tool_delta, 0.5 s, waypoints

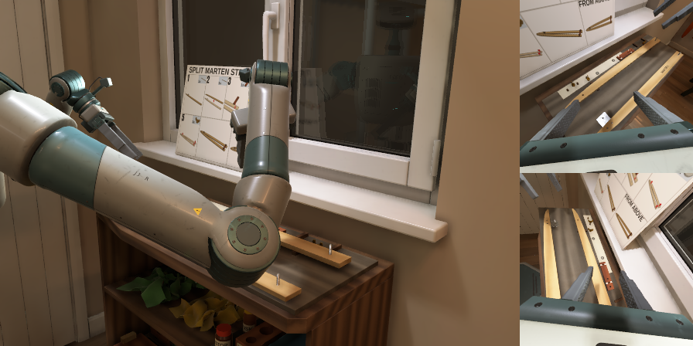R -5 235 1033, -10 73 67, 93 -17 32, 63. L -349 277 1235, 68 74 -4, 14 -18 -97, 128. Base. Camera 453, 0 25 97, 100 -1 0

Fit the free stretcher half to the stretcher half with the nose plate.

R448465657547482469495 L436476548543477476500 B500500500
